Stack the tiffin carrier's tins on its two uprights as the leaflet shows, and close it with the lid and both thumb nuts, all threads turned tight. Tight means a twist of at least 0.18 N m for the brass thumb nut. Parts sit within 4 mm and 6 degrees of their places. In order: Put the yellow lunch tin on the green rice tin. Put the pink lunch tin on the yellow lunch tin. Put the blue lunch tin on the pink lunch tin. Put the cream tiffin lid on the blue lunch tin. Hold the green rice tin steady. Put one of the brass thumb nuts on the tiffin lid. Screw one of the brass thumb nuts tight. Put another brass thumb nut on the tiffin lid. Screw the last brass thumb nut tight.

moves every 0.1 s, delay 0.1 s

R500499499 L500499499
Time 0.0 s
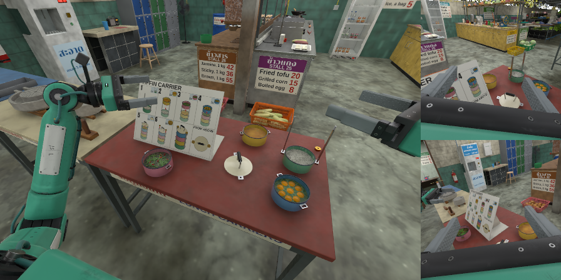C539 R564539329446507584584501554110e631616257 L456555381591507541540517410110e387624305

R500497499 L500496499
R500490498e500492500 L500490498e501491501
R500481498e500483500 L501481498e501482501
R500474498e500477501 L501474498e500476502
R500473498e500475503 L500473498e499475503
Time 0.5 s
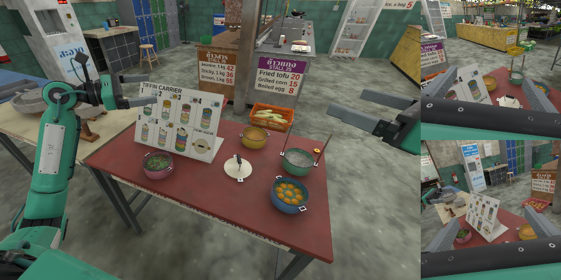C539 R564538329446507584584501554110e632615257 L456554381591507541540517410110e386624305

R501475499e500477502 L500475499e500477502
R501479499e500480499 L500478499e501479501
R501484499e499484496 L500482499e502482498
R500491499e498491495 L500490499e502489497
hold
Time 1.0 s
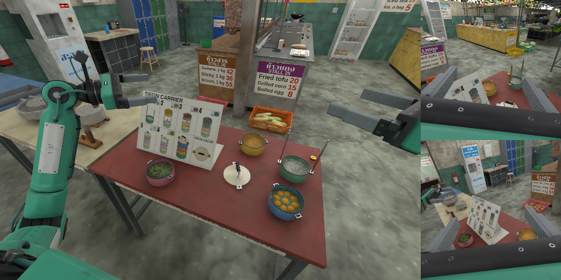C539 R564539329446507584584501554110e631616257 L456555381591507541540517410110e387624305

L501500499
hold
hold
L510499501499499501494
L521501505497498503483
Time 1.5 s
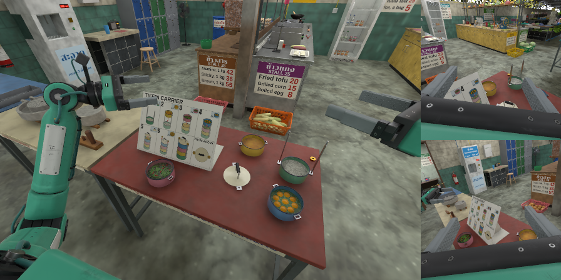C539 R564539329446507584584501554110e632616257 L459555382590509542540516410094e387624305

R501499498 L533504509495496505500
L541508512494495506488
L546511513494495506500e515489524
L547515513494496506489e522493525
L547518514494495506500e526495525
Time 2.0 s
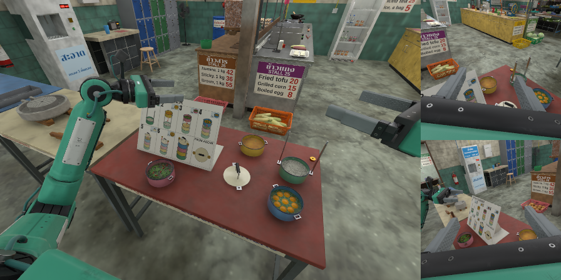C539 R564539329446507584584501554110e631616256 L479561388586522546545511411070e392618316

L547520514494495507490e529497524
L546522513494495506500
L545524512494496506490
L544526512494496506500
L543527512494496506490
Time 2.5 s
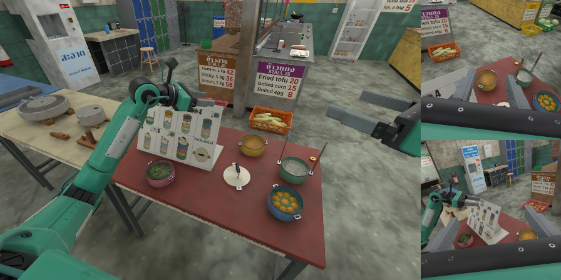C539 R564539329446507584584501554110e631616256 L504573396579536550551507414050e408617327

L542529512495496505500
L541530512495495505495
L541531512495495505500
L540531511495496505500
L539533511494496506500
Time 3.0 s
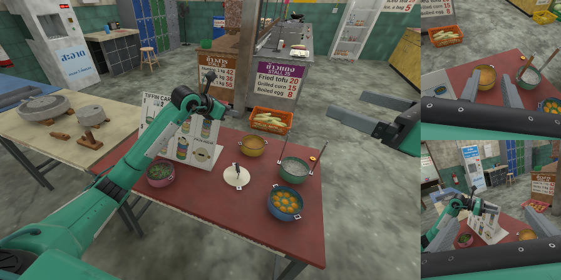C539 R564539329446507584584501554110e631616256 L526590403571549551557504418035e426619332

L539534511494496506500e540503504
L538535511495496505500
L537536510495496505500
L536536510495496505500
L535537510495496505500
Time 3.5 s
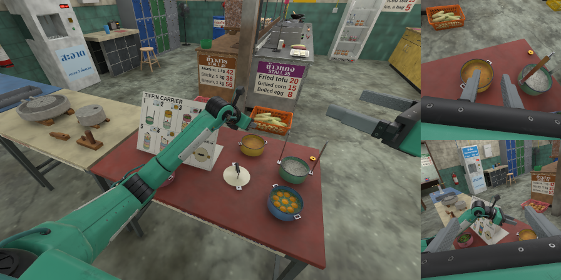C539 R564539328446507584584501554110e631616256 L546609409562561550562501422035e445619333

L532535509496496504500
L528532508496497504500
L521525506497498503500
L515517504498498502500
L507509501
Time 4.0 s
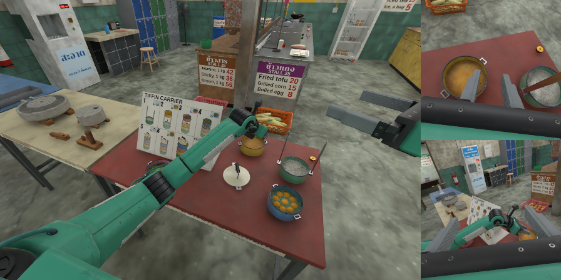C539 R564539328446507584584501554110e631616256 L560625414555568549566500425035e459617333

hold
hold
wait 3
L498498499
hold
hold
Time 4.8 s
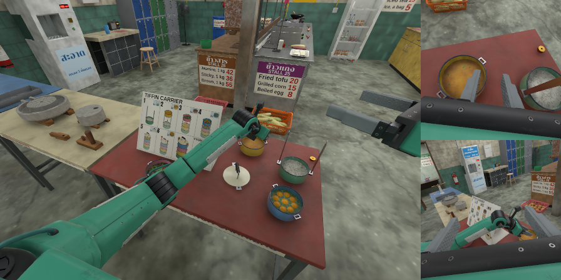C539 R564539328446507584584501554110e631616256 L560625414555568549566500425035e460617333

hold
L502506502
L506514506500499500500
L510522510
L511527512500499500500
L509530510500499500500
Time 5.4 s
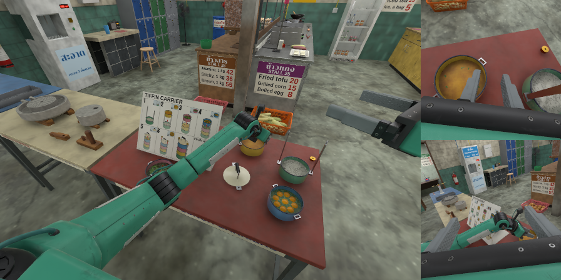C539 R564539328446507584584501554110e631616256 L563633417554568549567500426035e464616332

L505529506500499500500
L502524502e509504493
L500520500
L498516499
L498512499
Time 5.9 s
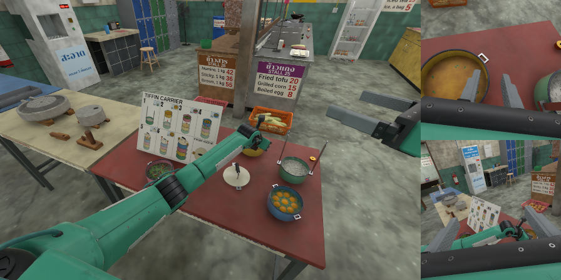C539 R564539328446507584584501554110e631616256 L566648420553568550568500427035e467619330

L499505500
hold
hold
hold
L499499499500500500465
hold
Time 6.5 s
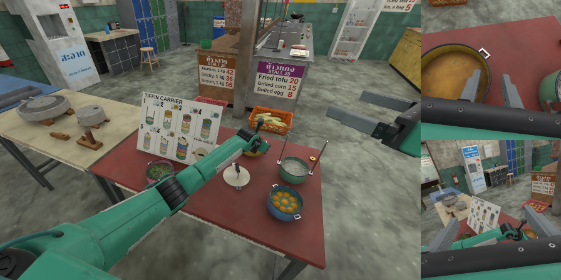C539 R564539328446507584584501554110e631616256 L566649420553568550568500427025e468619329

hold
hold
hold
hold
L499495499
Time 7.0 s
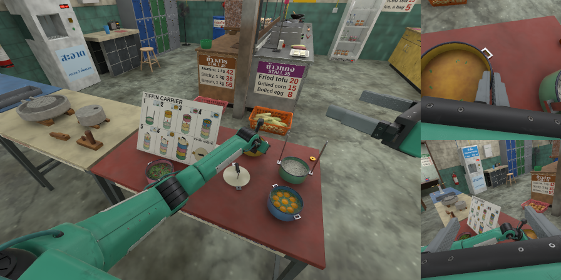C539 R564539328446507584584501554110e631616256 L566650420554568549568500427005e468619329

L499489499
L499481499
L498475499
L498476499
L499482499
